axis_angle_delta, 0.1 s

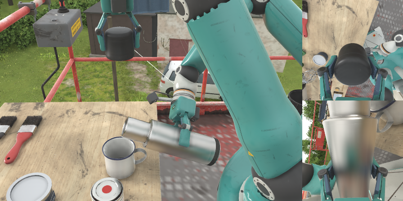R 312 183 88, -48 74 -46, 58 -13 -81, 72. L 504 198 322, 0 0 -100, -54 -84 0, 72. Camera 1 594 562, 59 -60 -54, -71 -70 -1

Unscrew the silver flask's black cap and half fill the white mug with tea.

right position: -0.1 -0.2 1.0; rotation: -0.73 0.68 0.00 5.8; gripper: 6.3
left position: 0.0 0.0 0.0; gripper: 6.3
